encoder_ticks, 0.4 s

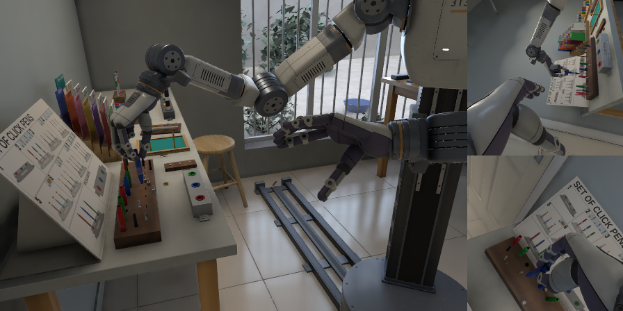R joints 18 47 28 77 33 -79 -3, 502 -683 160, 0 -1 -100, 87 -49 1, 6, tips 16 34 124, 23 53 125, 6 57 126, -10 41 61, -21 40 55. L joints 53 -6 -61 63 108 -32 -110, 563 -299 208, 48 -71 -52, 51 71 -49, 96, tips 15 12 123, 21 -106 124, 4 -106 125, -13 -107 122, -28 -104 102. Torso joints 716. Base. Camera 1085 -207 453, -85 -35 -39, -36 93 -4
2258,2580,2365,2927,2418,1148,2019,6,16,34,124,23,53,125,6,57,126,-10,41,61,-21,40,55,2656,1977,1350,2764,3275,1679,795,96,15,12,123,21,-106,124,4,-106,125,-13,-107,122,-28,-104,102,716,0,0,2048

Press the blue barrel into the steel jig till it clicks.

2056,2504,2520,3192,2437,1052,2063,0,14,39,123,23,53,124,6,52,124,-10,41,61,-21,40,55,2656,1978,1349,2765,3275,1680,796,96,15,12,123,21,-106,124,4,-106,125,-13,-107,122,-28,-104,102,716,0,0,2048
